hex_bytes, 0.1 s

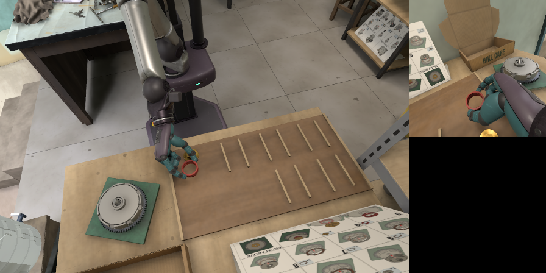R -86 613 289, 63 67 -38, -51 0 -86, 28, tips 15 17 124, 15 74 125, 6 44 65, -10 41 58, -22 41 53. Camera 689, -5 84 54, 100 6 0

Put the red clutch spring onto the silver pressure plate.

7ED8D27507DA80A820DEF800800800800800800800800800800800800800800800
